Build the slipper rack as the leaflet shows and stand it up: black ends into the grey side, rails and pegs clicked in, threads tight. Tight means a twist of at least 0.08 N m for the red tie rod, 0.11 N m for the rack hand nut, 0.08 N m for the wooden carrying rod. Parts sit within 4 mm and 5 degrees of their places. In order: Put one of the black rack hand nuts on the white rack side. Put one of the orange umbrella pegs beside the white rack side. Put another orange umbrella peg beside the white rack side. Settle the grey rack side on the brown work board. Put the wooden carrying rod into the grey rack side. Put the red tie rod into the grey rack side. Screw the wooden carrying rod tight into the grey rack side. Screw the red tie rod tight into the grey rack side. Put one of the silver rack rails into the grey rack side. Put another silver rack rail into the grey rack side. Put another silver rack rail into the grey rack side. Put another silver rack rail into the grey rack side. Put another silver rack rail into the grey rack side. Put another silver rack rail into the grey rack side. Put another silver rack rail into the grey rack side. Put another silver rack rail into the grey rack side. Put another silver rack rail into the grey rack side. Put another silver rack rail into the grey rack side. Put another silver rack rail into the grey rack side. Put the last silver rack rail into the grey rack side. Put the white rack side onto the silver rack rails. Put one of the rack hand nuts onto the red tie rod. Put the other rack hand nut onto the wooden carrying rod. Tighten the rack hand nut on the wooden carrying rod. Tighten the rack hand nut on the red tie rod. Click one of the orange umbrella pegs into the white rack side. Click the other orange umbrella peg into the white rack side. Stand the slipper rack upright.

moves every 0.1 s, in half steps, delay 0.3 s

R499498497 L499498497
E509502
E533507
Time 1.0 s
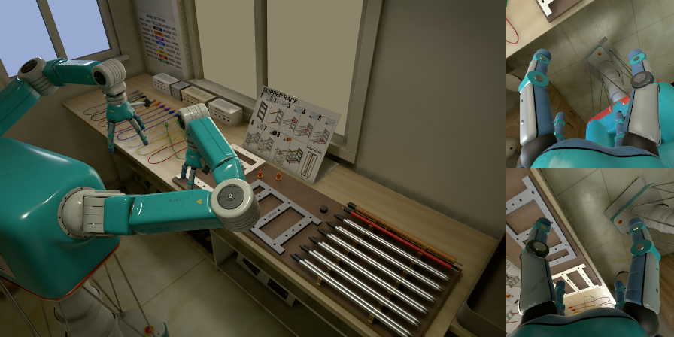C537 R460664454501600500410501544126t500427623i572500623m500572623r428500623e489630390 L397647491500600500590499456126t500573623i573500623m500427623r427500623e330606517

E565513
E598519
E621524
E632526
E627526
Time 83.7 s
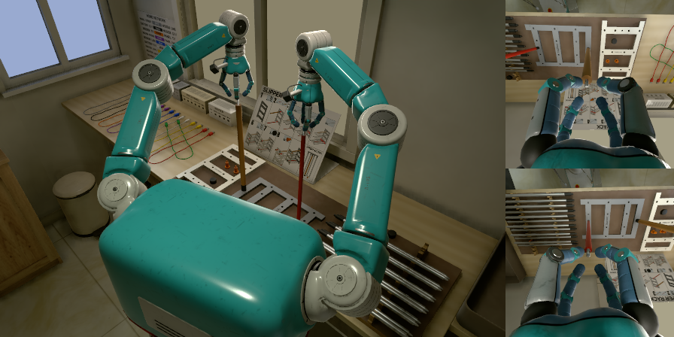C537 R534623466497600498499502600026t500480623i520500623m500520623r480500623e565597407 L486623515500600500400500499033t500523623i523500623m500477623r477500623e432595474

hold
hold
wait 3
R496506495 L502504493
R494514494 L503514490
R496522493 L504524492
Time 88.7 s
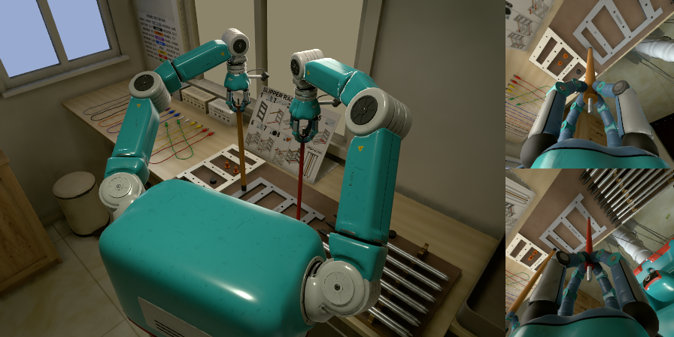C537 R533635465500600500426500433007t500490622i510500623m500510622r490500623e558583398 L486636515500600501562500422014t500515623i513500622m500488623r486500622e426606481

R498500501499604498500i477499484m499478485r525499483 L502500495498606501500i478501486r523501486
R500500500502566499500i477499484m499478485r525499483 L502500495498568501500i478501486r523501486
R500500500502524499500i477499484m499479485r525499483 Li478501486r523501486
Ri477499484m499478485r525499483 L501500496500504500500i478501486r523501486
Ri477499484m499478485r525499483 Li478502486r523502486
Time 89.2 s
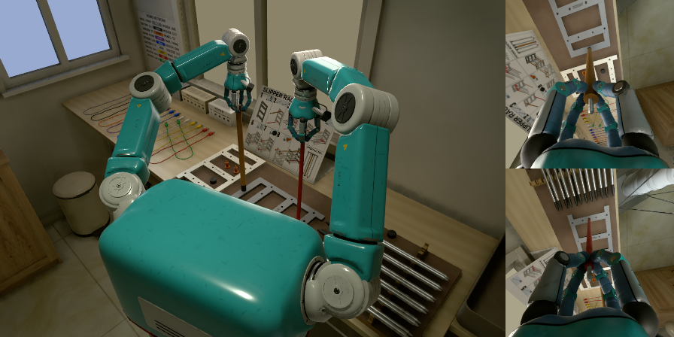C537 R533635465500600500405500532007t500489623i510500623m500510622r490500623e551579396 L486636514500600501462501408014t500515623i513500622m500488623r486500623e426606481

Ri477499484m499479485r525499483 Li478502486r523502486
Rt500512493i482499489m499483490r520499488 Lt500487493i483501490m500518489r518501490
R500498500t500504498i494500497m500494497r507500497 L502498495t500496498i494500497m500506497r506500497
R500496500500490500500t500499500i501500500m500501500r499500500 L502494495500492500500t500501500i501500500m500499500r499500500
R500496500500450500500t500498500i502500500m500502500r498500500 L501494496500452500500t500502500i502500500m500498500r498500500e501488496
R500496500500408500500t500497500i503500500m500503500r497500500 L501496496500408500500t500503500i503500500m500497500r498500500
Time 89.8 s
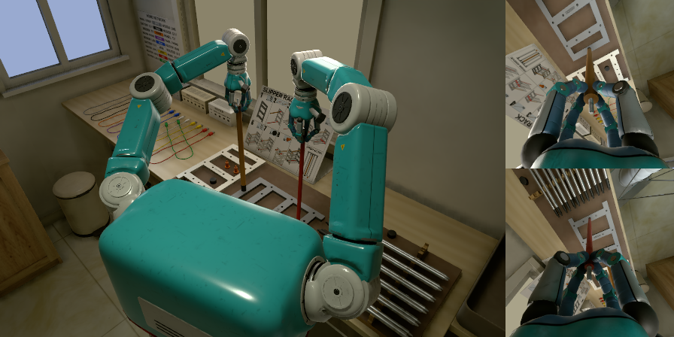C537 R533635465500600500410500543007t500489623i510500623m500510622r490500623e550578395 L486636514500600500452500412014t500515623i513500622m500488623r485500623e427607481

R499496498500388500500t500497499i503500499m500504499r496500499 L501496497502388499500t500503500i504500500m500497500r498500500
R499496498501386502500m500503500r497500500 L499498498502386499500t500502500i503500500m500498499r499500499
R499498498499386503500t500499500 L499496496502384499500
R499498498500388500500 L499496498502386499500
R497498499500386500500i501500500m500501500r498500500 L499496498502386499500e499486492
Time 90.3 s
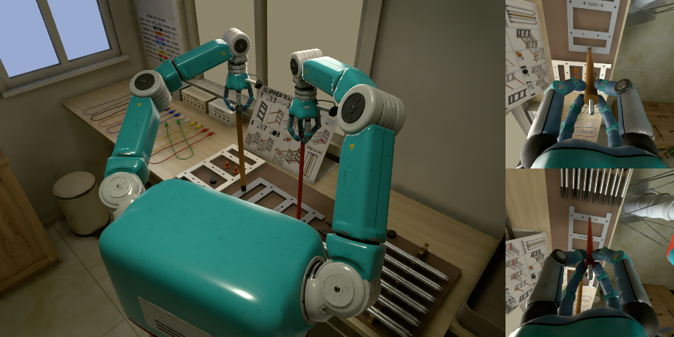C537 R533634465500600500403500475015t500485623i514500623m500513622r486500623e554581397 L487635514500600500518500402022t500519623i517500622m500484623r481500623e427604480

R499496496500386500500t500499500m500502500 L497496497502386499500m500501500
R499496496501388502500 L497496497502386499500
R499498498501386502500i501500501m500502501e517514507 L499498498500386500500m500502500
R499498498500386500500 L499498498500386500500
R497498499501386502500 L499496498503386501500
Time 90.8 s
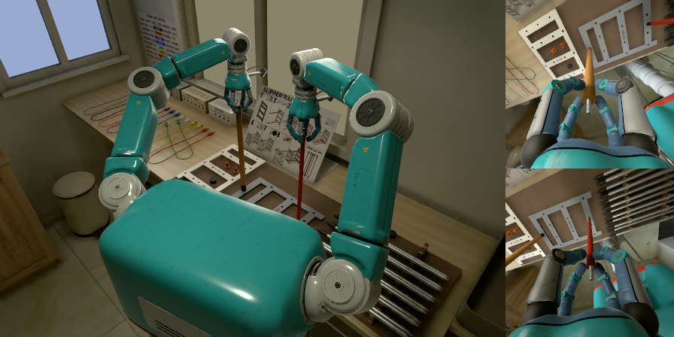C537 R533634465500600500477500403018t500484623i516500623m500515622r484500623e561586400 L487635514500600500595500470024t500519623i518500622m500482623r481500622e426602479

R499498498501384502500 L499496498503384501500
R501496497501386502500 L501498497502386499500e501484491
R499496498500386500500 L499498498502386499500
R497498499500386500500 L497496499502384499500
R499498498501386502500 L499496498502384499500
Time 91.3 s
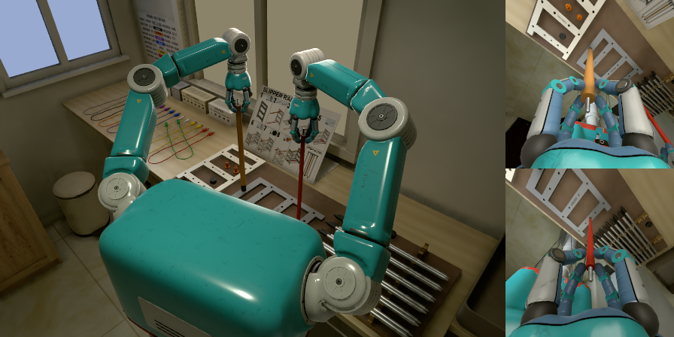C537 R533634465500600500575500434020t500483623i517500623m500517623r483500623e566591402 L487635514500600500571500571023t500519623i518500622m500483623r481500622e427599477

R499498498501386502500e508514506 L499498498501386502500
R499498498501386502500 L499498498501386502500m500499500
R499498496500386500500 L499496496502386499500
R499498496500386500500 L499496496502388499500e504480486
R497498499501386502500 L499496498502386499500m500498500
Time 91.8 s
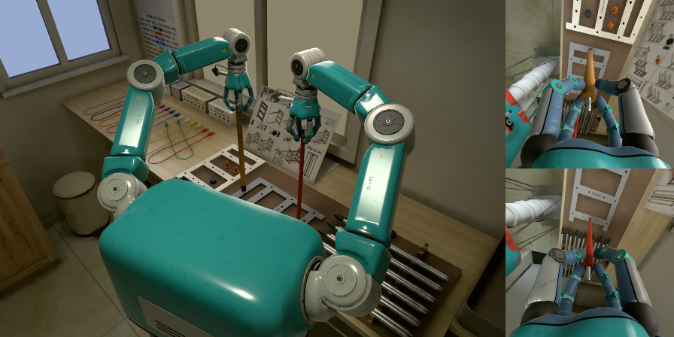C537 R533634465500600500593500536020t500483623i517500623m500517623r483500623e569596405 L487635514500600500470500595022t500519623i518500622m500483623r481500622e427595475

R499496498501386502500 L499496498503386501500i501500500m500498500
R499498498501394502500t500503501i495500500m500495500r505500500 L497498499501394502500t500496500i498500501m500504500r503500501
R497498499500434500500t500504501i494500500r506500500 L499498498500434500500t500495500i497500501
Rt500505501m500494500 L499498498r504500500
Rt500506500i494500500m500494500r506500500 Lt500501500i495500500m500505500r505500500
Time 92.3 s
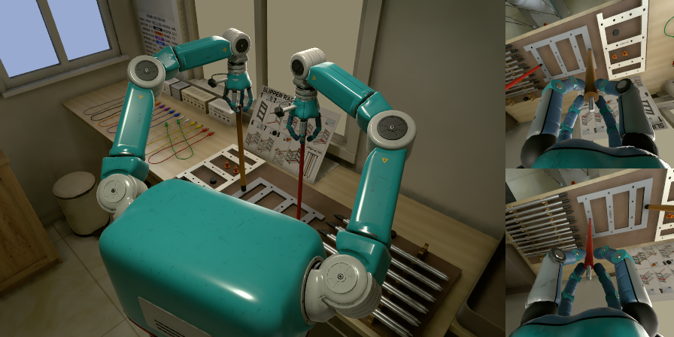C537 R533634465500600500512500599020t500483623i517500623m500517623r483500623e570601407 L487635514500600500402500519024t500519623i518500622m500481623r481500622e428591472

Rt500501499i494500499m500494499r502500499 Li494500500m500505500r505500500
Ri497500500m500494500 L499496498500500500500m500500499r501500500
R499498498t500507497i493500496m500494497r509500496 Lt500491497i492500496m500508496r509500496
Rt500514493i484500490m500486491r518500490 L499498498t500485493i483500489m500517490r518500489
Rt500516492i481500488m500483488r521500488 Li482500488m500517490
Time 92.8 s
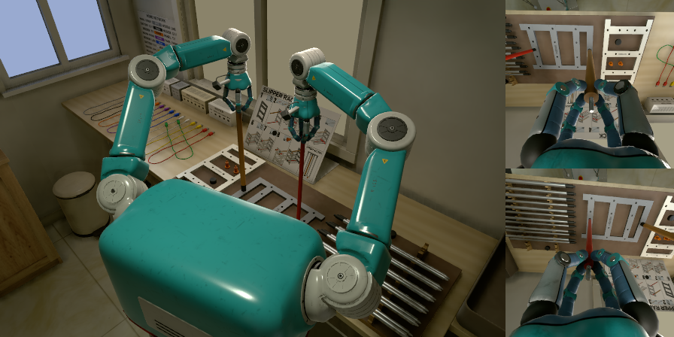C537 R533634465500600500493500600010t500487624i511500624m500511624r487500624e570602408 L487635514500600500400500500018t500518624i515500624m500487624r484500624e429590471

Li483500490
hold
R499498498m500483489 L499498498i484500491
R499500498500508500500t500515492i481500488r521500488 L499500498500508500500
R499500498500548500500m500482489e502490493 L499500498500548500500
R499500498500590500500t500516491i480499487m500481488r522499486 L499500498499590498500
R499500498499610498500t500518489i477499484m500479485r524499484 L499500498497610499500t500486493i482500489m500517490r519500489
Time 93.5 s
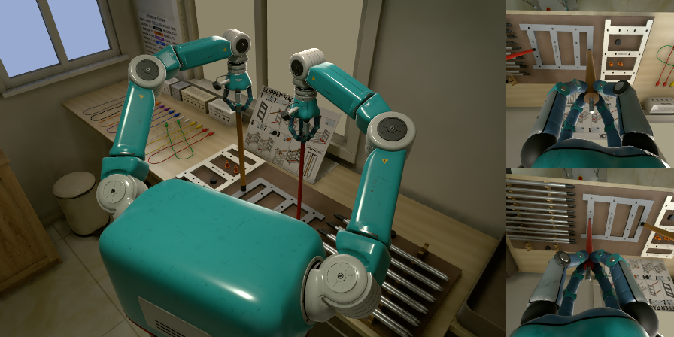C537 R533635465500600500494500600007t500488624i509500623m500509623r489500624e571603408 L487635514500600500400500500014t500516623i513500623m500488622r485500623e429590471

R499500498499614498500i476499483m500477484r526499483 L500500500498614501500t500484491i480500487m500520488r521500487
R499500498500612500500t500519489i476499483r526499483 L500500500500614500500t500482490i478500485m500522486r523500485
R499500498500614500500t500518489i477499484r526499483e494480489 L500500500499614498500
R497500499499614498500i477499484r526499483 L502500499497614499500i478500486r523500486
R497500499499614498500 L502500499498614501500
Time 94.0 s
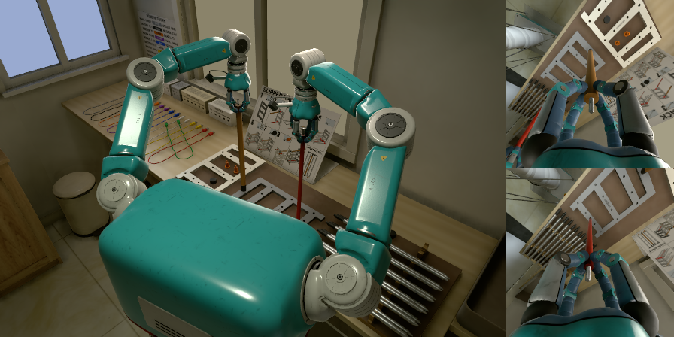C537 R533635465500600500574500567007t500489623i509500623m500509623r489500624e570599406 L487636514500600500437500578014t500516623i513500623m500488622r486500623e428593474

R497500499500612500500 L502500499498614501500
R497500499500614500500 L501500497497614499500e498508505
R497500499499614498500 L503500497497614499500
R497500499499612498500e483478489 L503500497500614500500
R496500501499612498500 L503500497498614501500
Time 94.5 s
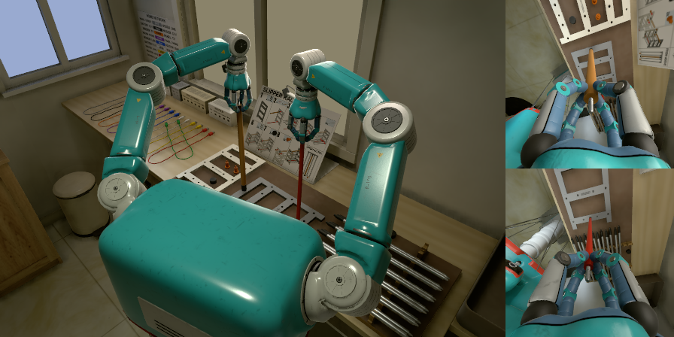C537 R534635465500600500594500466007t500489623i509500623m500509623r489500624e568594404 L486636514500600500540500592014t500516623i513500623m500488622r486500623e427597476

R496500501501616497500 L504500494498616501500
R496500501502616499500 L504500494497616499500
R496500501502614499500i476499484m499477484r526499483 L504500494497616499500i479499486r522499486
R499500503500614500500e476480491 L504500494496618501500
R499500503499614498500i476499484m499477484r526499483 L504500492498618501500
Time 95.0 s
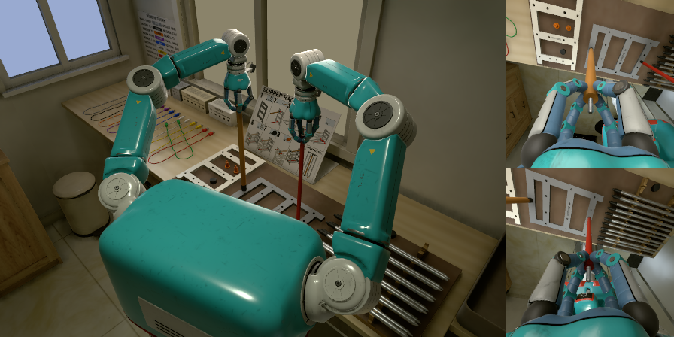C537 R534635465500600500514500401007t500489623i509500623m500509623r489500624e564589401 L486636514500600501600500509014t500515623i513500623m500488622r486500623e426600478

R497500503499614498500i476499484m499477484r526499483 L504500492498614501500
R497500503502616499500i476499483m499477484r525499483 L504500494498616501500e503506503
R499500503502614499500i476499483m499477484r525499483 L504500494498616501500i479499487r522499486
R499500503499614498500i476499483m499477484r525499483 L502500495498614501500
R497500503499614498500i476499483m499477484r525499483e466484495 L502500495498616501500
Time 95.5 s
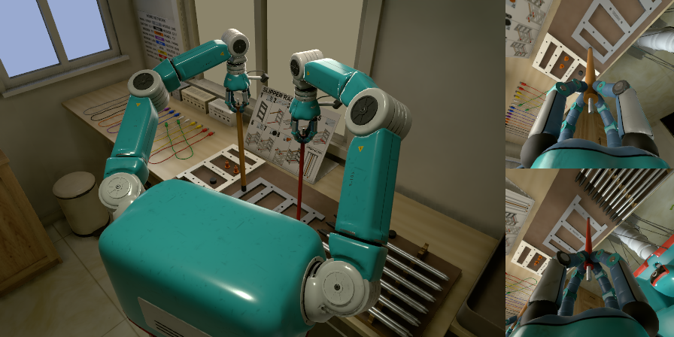C537 R533635465500600499419500442007t500489623i509500623m500509623r489500623e559584398 L486636514500600501553500415014t500515623i513500622m500488622r486500623e426604480

R498500501502604499500i476499483m499477484r525499483 L502500495498606501500i479499488m501523485r523499486
R498500501502566499500i476499483m499477484r525499483 L501500496498568501500i480499488r523499486
R498500501500524500500i476499483m499477484r525499483 Li480499488r523499486
Ri476498483m499477484r525498483 Li480499488r523499486
Ri476498483m499477484r525498483 L501500496500500500500i480499488r523499486
